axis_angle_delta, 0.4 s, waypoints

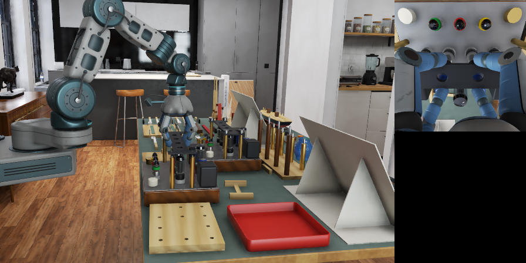R 491 -131 177, 1 0 -100, 93 37 1, 66, tips 0 -42 157, 42 0 157, 0 43 157, -43 0 157. Base. Camera -113 -1197 470, 53 82 -21, 84 -54 2

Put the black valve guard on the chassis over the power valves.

position: 0.0 0.0 -0.9; rotation: -0.98 0.21 0.02 0.5; gripper: 5.1; thumb: 0.0 2.3 -0.8; index: -3.5 0.1 -1.5; middle: -0.2 -3.6 -1.6; ring: 3.6 0.1 -1.5
base: 0.0 0.0 0.0
